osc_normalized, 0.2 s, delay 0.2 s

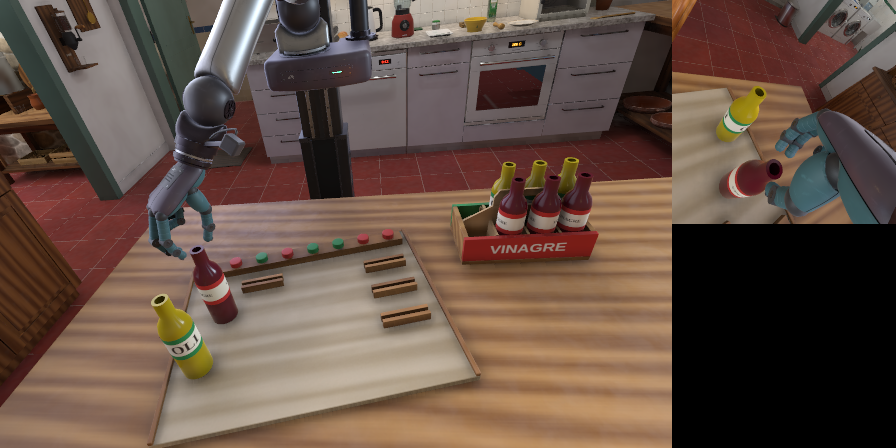R 657 -152 203, 0 0 -100, 73 -69 0, 37, tips 15 20 124, 24 73 125, 6 73 125, -10 40 66, -21 39 60. Base. Camera 1122 165 559, -81 -11 -58, -5 99 -12

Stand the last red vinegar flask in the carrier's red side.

[-0.004, -0.001, -0.048, 0.000, 0.000, 0.000, 0.49, 0.001, 0.013, 0.000, 0.000, -0.021, 0.000, 0.000, -0.026, 0.000, 0.000, 0.000, 0.000, 0.000, 0.000, 0.000, 0.000, 0.000, 0.000]
